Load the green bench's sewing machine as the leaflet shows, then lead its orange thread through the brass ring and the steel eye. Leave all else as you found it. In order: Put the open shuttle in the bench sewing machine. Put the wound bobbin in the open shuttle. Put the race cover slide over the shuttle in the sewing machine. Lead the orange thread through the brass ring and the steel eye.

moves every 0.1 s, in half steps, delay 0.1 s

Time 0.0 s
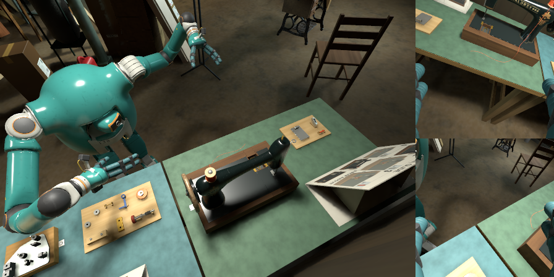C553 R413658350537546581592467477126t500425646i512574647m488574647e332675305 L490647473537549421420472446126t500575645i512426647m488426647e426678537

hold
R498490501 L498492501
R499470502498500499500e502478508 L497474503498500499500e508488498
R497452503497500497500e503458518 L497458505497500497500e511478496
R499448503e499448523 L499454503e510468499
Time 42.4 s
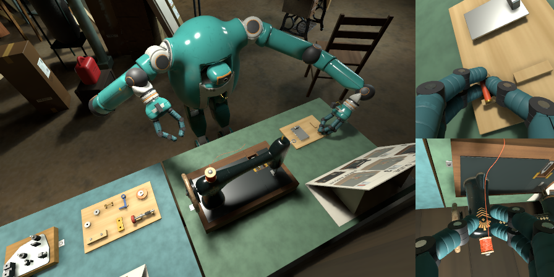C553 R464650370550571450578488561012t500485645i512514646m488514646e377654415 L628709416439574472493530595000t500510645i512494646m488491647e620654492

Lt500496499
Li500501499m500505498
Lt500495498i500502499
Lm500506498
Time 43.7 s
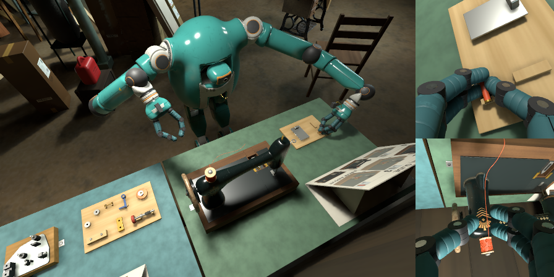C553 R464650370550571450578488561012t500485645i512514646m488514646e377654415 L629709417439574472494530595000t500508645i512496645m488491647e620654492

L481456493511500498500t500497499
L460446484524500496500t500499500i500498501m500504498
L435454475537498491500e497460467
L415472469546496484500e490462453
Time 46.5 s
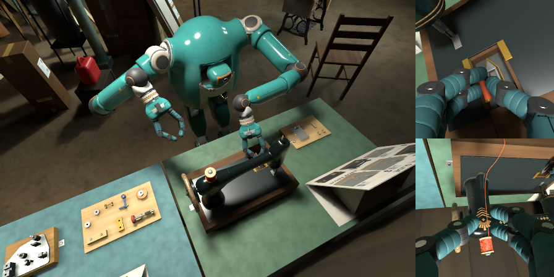C553 R464650370550571450578488561012t500485645i512514646m488514646e377653415 L542695372529574440407536499000t500509645i512495646m488492647e588649449

L495508490t500498499
hold
hold
L500502500
L500506500
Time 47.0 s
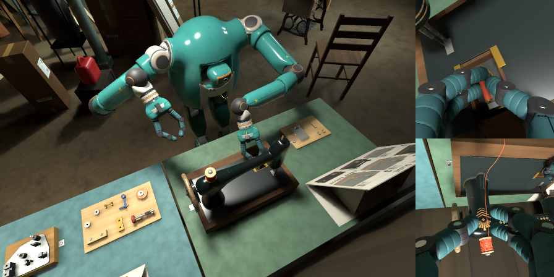C553 R464650370550571450578488561012t500485645i512514646m488514646e377654415 L541697370530574440407536499000t500509645i512496646m488492647e585650447

L500508500499500497500
L500508500
L500506500
L500504500
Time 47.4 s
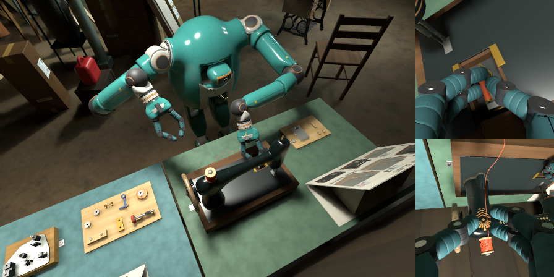C553 R464650370550571450578488561012t500485645i512514646m488514646e377654415 L541698370530574440407537498000t500509645i512496646m488492647e585650447

hold
hold
Lt500499499m500502499
Lt500501500m500501500
Lt500502500i500498500m500498500
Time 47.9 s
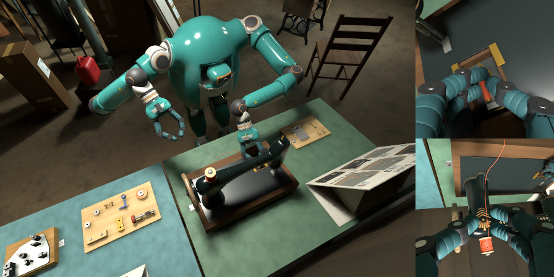C553 R464650370550571450578488561012t500485645i512514646m488514646e377654415 L541698370530574440407537498000t500509645i512496646m488492647e585651447

Lt500503500i500497500m500497500
Lt500504500i500495500m500496500
Lt500505500i500493500m500495500
Li500494501
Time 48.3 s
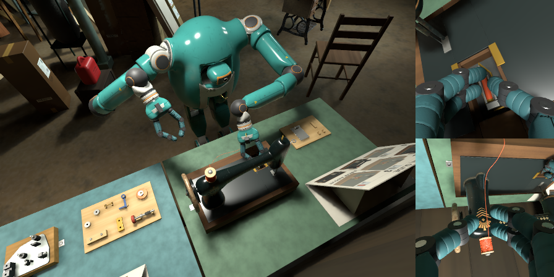C553 R464650370550571450578488561012t500485645i512514646m488514646e377654415 L541699370530574440407537498004t500512645i512493646m488489647e585651447

Lt500505501i500495501m500498500
Lm500498500
Lt500505501
Lt500506502
L497502501
Lt500506502
Lt500507502m500498500
hold
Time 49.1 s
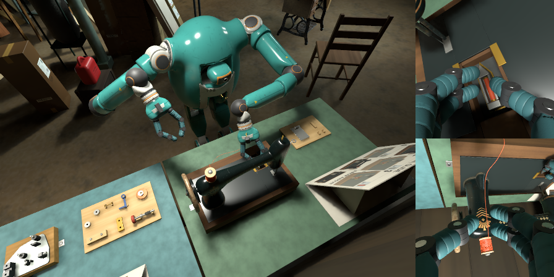C553 R464650370550571450578488561012t500485645i512514646m488514646e377654415 L541698370531574440407537498011t500514645i512486647m488486646e585651447

L497500501
Lt500508502
hold
L497500498
Lt500508503m500499501
hold
L496496500t500514502i500494500m500493501
L496488500t500515502m500492500
L502476508503502499500t500515501m500495500
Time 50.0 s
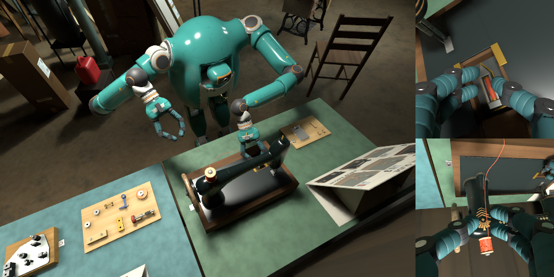C553 R464650370550571450578488561012t500485645i512514646m488514646e377654415 L542698370531574440407537498015t500517646i512485647m488484647e585650447

L511460524508504495500t500513501e520466506
L535458546518512490500t500505500m500501500e541454517
L559468571533522486500t500493499e561452534
L576482585546532484500t500490499e571456548
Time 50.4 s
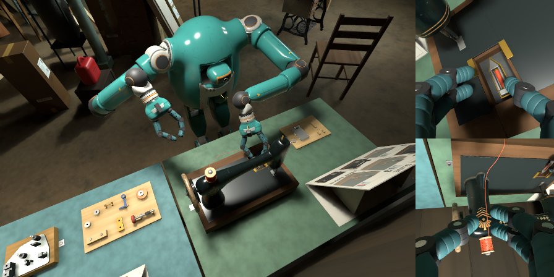C553 R463650370550571450578488561012t500485645i512514646m488514646e377653415 L545690376530577443409540505034t500531646i512481647m488479647e590644449

L585484586552542486500e573454556
L588492581551548490500e571460567
L593498577550552496500t500498500e568468575
L597502574546554503500e563474583
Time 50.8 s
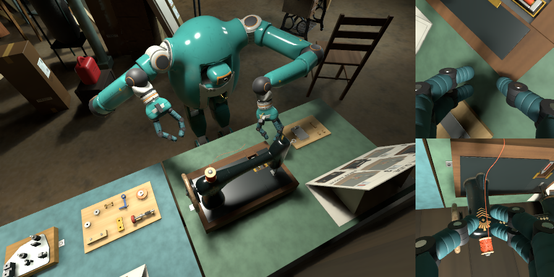C553 R464650370550571450578488561012t500485645i512514646m488514646e377654415 L562688395526590466421540546024t500522646i512480647m488480647e606635461

L601510572540552509500e558484587
L601512565530548512500e550488589
L594522561522542514500
L579528551514532511500
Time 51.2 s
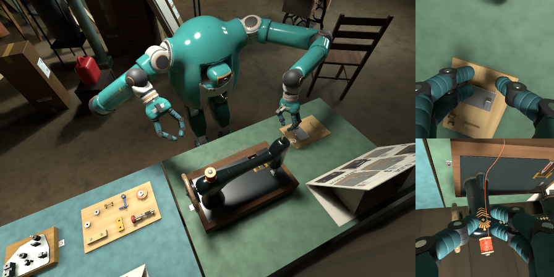C553 R464650370550571450578488561012t500485645i512514646m488514646e377654415 L583690412511599488444516582023t500521646i512480647m488480647e619631481

L562542540508520505500
L545546526503510502500
L531538518
L518524509
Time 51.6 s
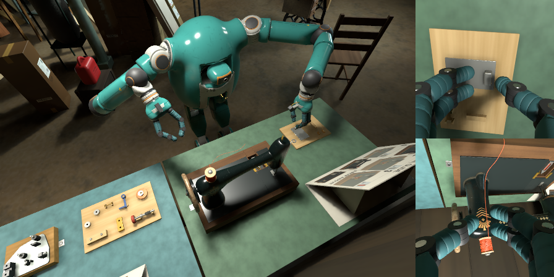C553 R464650370550571450578488561012t500485645i512514646m488514646e377654415 L597698421503600494458507591023t500521646i512480647m488480647e624632493

hold
L500502500
hold
hold
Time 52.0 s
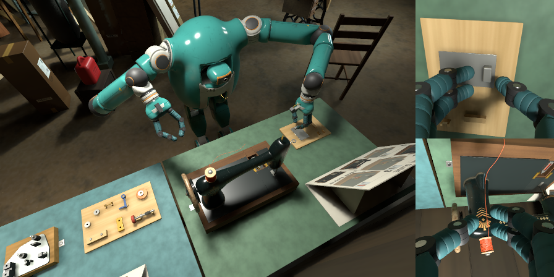C553 R464650370550571450578488561012t500485645i512514646m488514646e377654415 L600701422503600494458507591023t500521646i512480647m488480647e624634495

L502510501
L503520499
L503526499
L503528499
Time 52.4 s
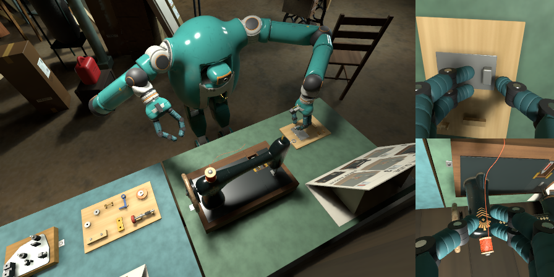C553 R464650370550571450578488561012t500485645i512514646m488514646e377654415 L600704422503600494459507591023t500521646i512480647m488480647e624635495

L503522499
L500514500
L498508499
hold
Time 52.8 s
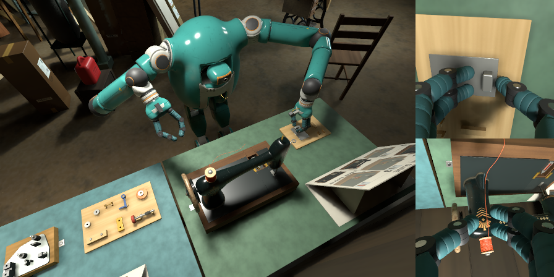C553 R464650370550571450578488561012t500485645i512514646m488514646e377654415 L600708422503600494459507591023t500521646i512480647m488480647e624637495

L500500500
hold
Lt500495500i500504500m500505500
Li500505500
Lt500495500i500505500m500505500
Li500505500m500506500
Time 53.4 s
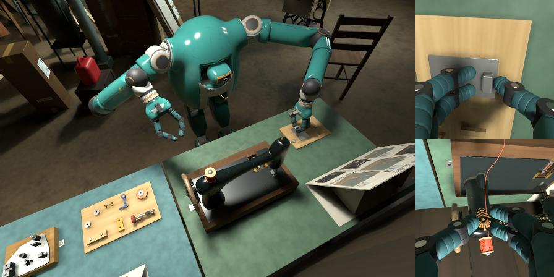C553 R464650370550571450578488561012t500485645i512514646m488514646e377654415 L600708422503600494459507591017t500517646i512483647m488483647e624637495

Lt500500499i500505500m500505500
Lt500501500i500505500m500506500
Li500505500m500506500
Li500506500m500501500
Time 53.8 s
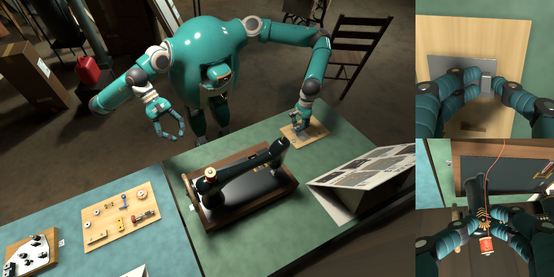C553 R464650370550571450578488561012t500485645i512514646m488514646e377654415 L600708422503600494459507591011t500516645i512488647m488489647e624637495

Lt500498499i500501499m500502499
Lt500492497i500504498m500505498
Lt500487495i500508496m500510496
Lt500484493i500511495m500512494
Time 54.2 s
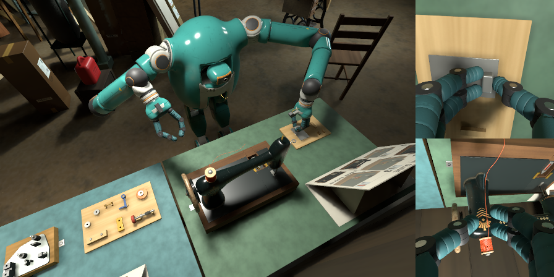C553 R464650370550571450578488561012t500485645i512514646m488514646e377654415 L600708422503600494459507591008t500516645i512491647m488491647e624637495

Lm500512495
Li500511495
hold
hold
L500490500
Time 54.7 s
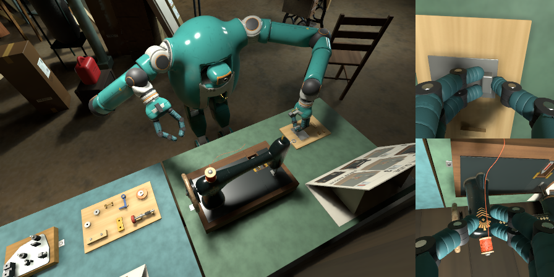C553 R464650370550571450578488561012t500485645i512514646m488514646e377654415 L600708422503600494459507591007t500515645i512491646m488491647e624637495

L498476499
L491458492499500502500
L477444480501500503500
L455448459500500504500e486482455
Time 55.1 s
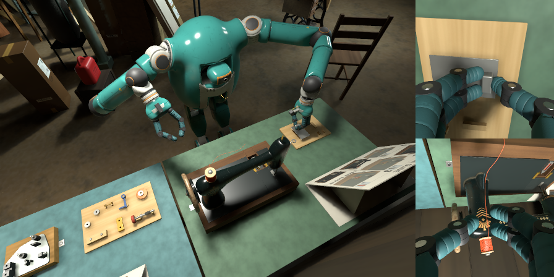C553 R464650370550571450578488561012t500485645i512514646m488514646e377654415 L599703421502600493459507591007t500515645i512491646m488491647e624635494

L434458441498500506500e475490432
L421466435501500506500e467498422
L417470437501500506500e462500419
L413474444
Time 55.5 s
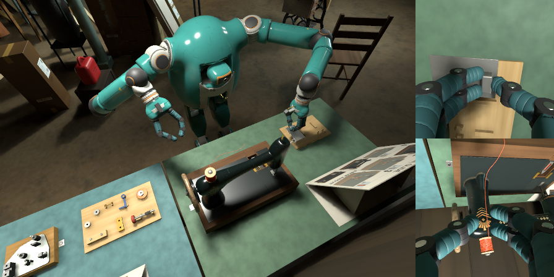C553 R464650370550571450579488561012t500485645i512514646m488514646e377653415 L586693410499600493458505591007t500515645i512491646m488491647e619633481

L411480450500500500500
L407486457
L403496466499500497500
L401502472500502496500
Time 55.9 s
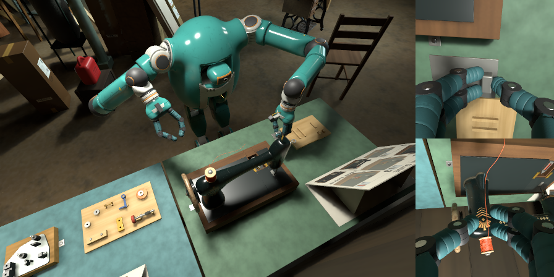C553 R464650370550571450579488561012t500485645i512514646m488514646e377653415 L566689398498600494458505591007t500515645i512491646m488491647e609633464

L402504475499502494500
L409508475499500494500e435498446
L422512474e438498453
L446518470
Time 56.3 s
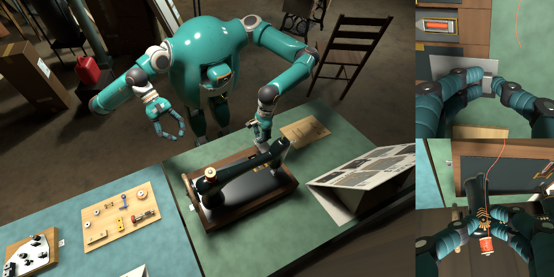C553 R464650370550571450579488561012t500485645i512514646m488514646e377653415 L545690392502600494459507591007t500515645i512491646m488491647e595634451

L466524468
L480518473
L487512480
L492506490
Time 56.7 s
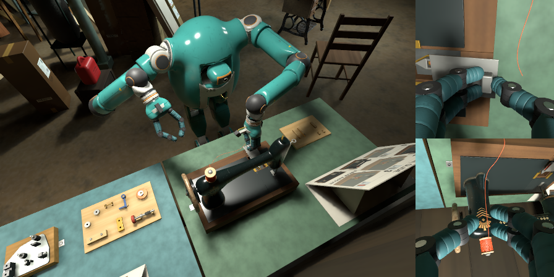C553 R464650370550571450579488561012t500485645i512514646m488514646e377654415 L537694386502600494459507591007t500515645i512491646m488491647e585635445

hold
hold
L502500501
hold
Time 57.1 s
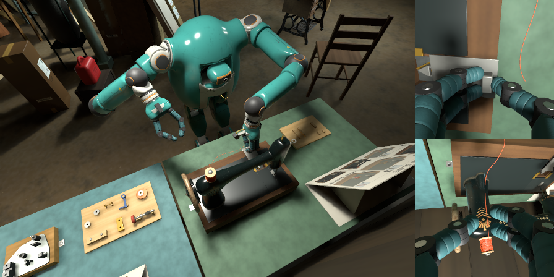C553 R464650370550571450578488561012t500485645i512514646m488514646e377654415 L535695384502600493459507591007t500515645i512491646m488491647e584636444

hold
L501500498
L501500498498500503500
L501502498495500504500
L502502497494500506500
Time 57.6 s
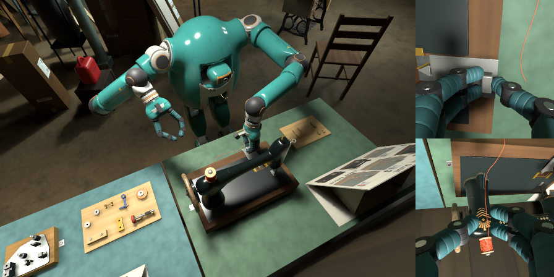C553 R464650370550571450578488561012t500485645i512514646m488514646e377654415 L536695384501600493459507591007t500515645i512491646m488491647e584636444

L501502498494500506500
L501504498495500504500
L501506498496500502500
L502504501
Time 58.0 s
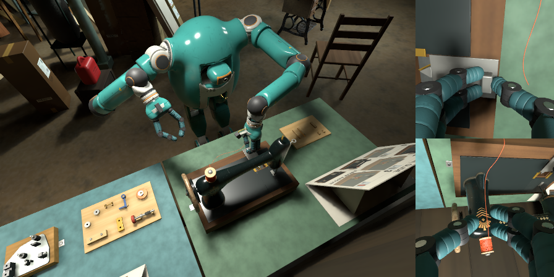C553 R464650370550571450578488561012t500485645i512514646m488514646e377654415 L536696384498599489459509591007t500515645i512491646m488491647e587638446

L502502501501500498500
L503502499503500495500
L500504500503500492500
L498504499504500491500
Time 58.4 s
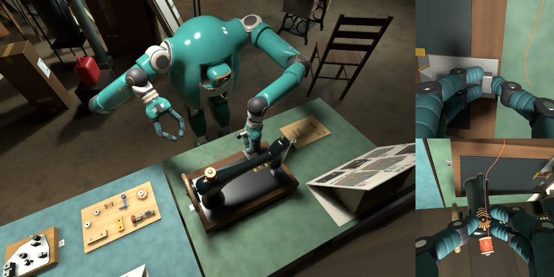C553 R464650370550571450578488561012t500485645i512514646m488514646e377654415 L536697384499599489459510591007t500515645i512491646m488491647e586638446

L499502494504500493500
L501502491
L504502486
L508502484500500500500
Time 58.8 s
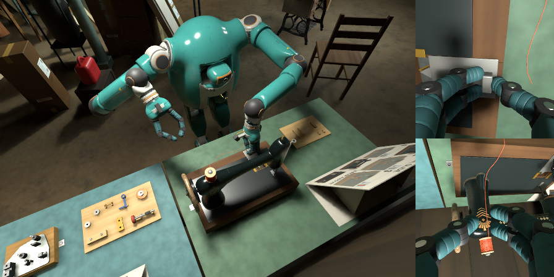C553 R464650370550571450578488561012t500485645i512514646m488514646e377654415 L536697383504600491459510591007t500515645i512491646m488491647e583637444

L509502482
L509502479
L509502479
L509502482
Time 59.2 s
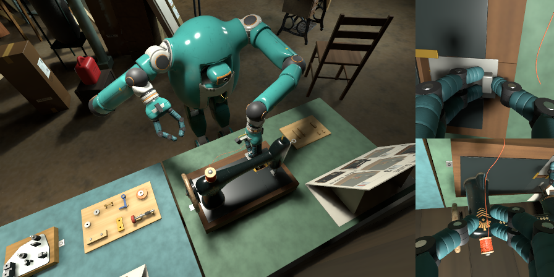C553 R464650370550571450578488561012t500485645i512514646m488514646e377654415 L538697379504600491459510591007t500515645i512491646m488491647e581637443

L507502485
L505502489
L503502492
L503502495
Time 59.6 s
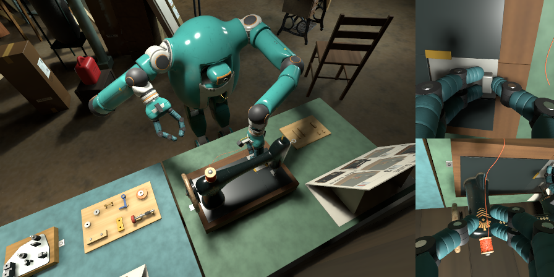C553 R464650370550571450578488561012t500485645i512514646m488514646e377654415 L539697376504600491459510591007t500515645i512491646m488491647e579637442

hold
hold
R515518495512518508500 L502496497t500489496i500508497m500508497
R530538493524538515500e537442446 L500488496t500496499i500503499m500503499
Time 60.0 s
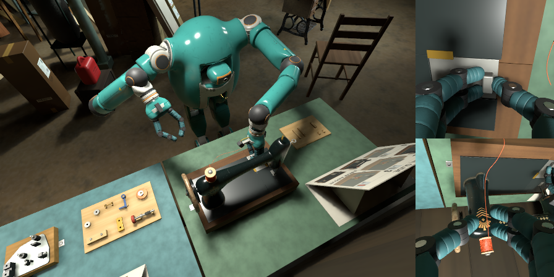C553 R464651370549572450580487559012t500485645i512514646m488514646e377654415 L540697375504600492460509591007t500515645i512491646m488492646e579637442

R539550492518552516500e567468429 L498474499t500501500i500499500m500499500
R541560491505558515500e590502427 L496462502498502499500t500502500i500498500m500498500
R546570491489554514500e600526433 L490460508494514498500t500503500i500496500m500496500
R550576492474544512500 L482468513489528498500t500509500i500488500m500487500
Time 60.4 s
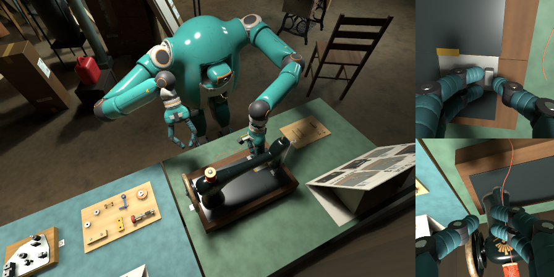C553 R472663367519580443597493523012t500485645i512514646m488514646e390647401 L539691375505599490461511592010t500517645i512490646m488491647e579634442

R553580489461526506500e572546473 L482476513485540497500t500506500i500489500
R550578482451508499500e539550494 L484480511482546495500t500503500i500491500
R542572472452490493500e500548514 L485486512482548495500e530490517
R535562461456478486500e470540528 L486490510480550494500e531492518
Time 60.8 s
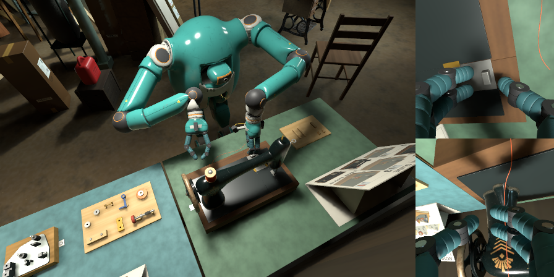C553 R483679363508559420600499509012t500485645i512514646m488514646e407657394 L535686378502597478491522597027t500523645i512479646m488479647e584632444

R528544449460476484500e456524531 L487486509477548492500e530492519
R521534445469478485500 L487492509478546493500
R514522449475482487500 L487490509477548492500
R508518462483488489500 L490492508476546489500
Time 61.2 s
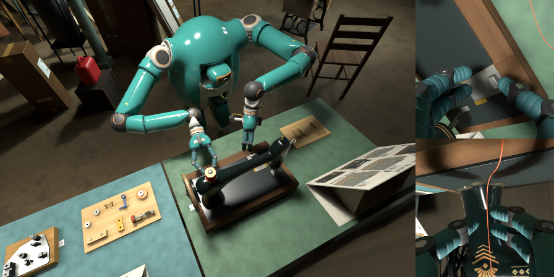C553 R489687352526534410596492525012t500485645i512514646m488514646e401663400 L532683379496592462528537588028t500523645i512478646m488478647e591630448

R503512481492492495500 L492492509474544488500
R500504493 L490490508474544488500
L490492508474544485500
L490492508472542484500
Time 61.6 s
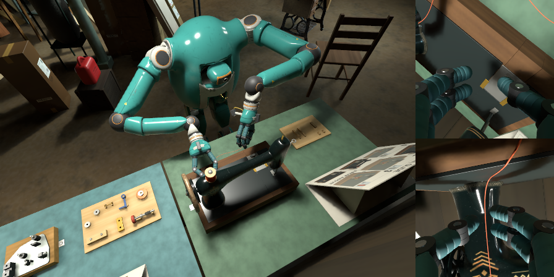C553 R490688349532528409595490530012t500485645i512514646m488514646e398664402 L530681381489584448560548564028t500523645i512478646m488478647e597631453

L490492508470542483500e524496522
L490490508470540483500
L490490508469540482500
L489494510469538482500
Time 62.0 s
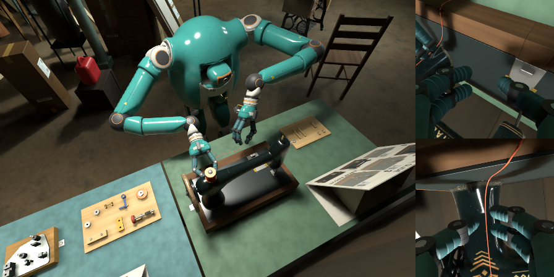C553 R490688349532528409595490530012t500485645i512514646m488514646e398664402 L527679382480573435582549531028t500523645i512478646m488478647e602630458

L489492510467536481500
L490490508465536480500
L487490509464534479500
L486490510464532479500
